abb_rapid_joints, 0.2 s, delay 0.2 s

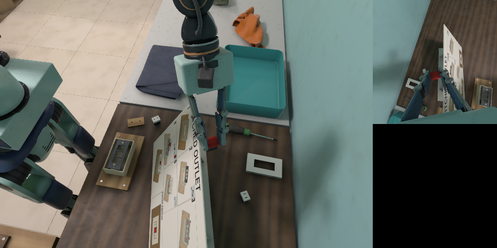R joints -29 32 -33 90 -9 50 -110, 614 -52 1145, 22 -39 -89, -88 -47 -1, 28. Torso joints 455. Base. Camera 611 -326 1601, -11 54 -83, 98 18 -1
MoveAbsJ [-29.5,31.8,-32.7,89.8,-9.2,50.5,-110.0], vmax, fine, tool0;
g_MoveTo 27.6;
Set_torso [455.0];
Set_base [0.0,0.0,0.0];

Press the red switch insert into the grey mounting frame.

MoveAbsJ [-39.6,23.6,-37.0,105.9,-15.4,49.4,-94.6], vmax, fine, tool0;
g_MoveTo 18.1;
Set_base [-0.1,0.0,0.0];
